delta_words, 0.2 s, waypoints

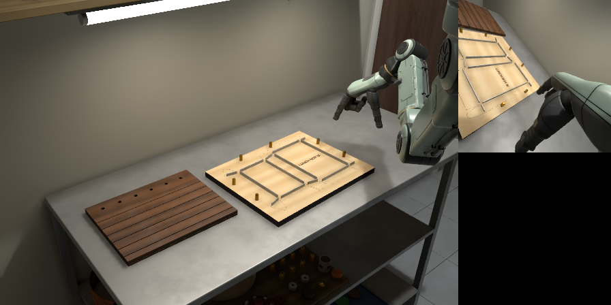R 410 674 1363, 0 100 0, -90 0 43, 83, tips 20 -13 147, 20 125 148, 8 53 89, -13 48 79. Camera 798, 0 50 86, 100 1 0

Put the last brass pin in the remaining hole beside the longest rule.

done
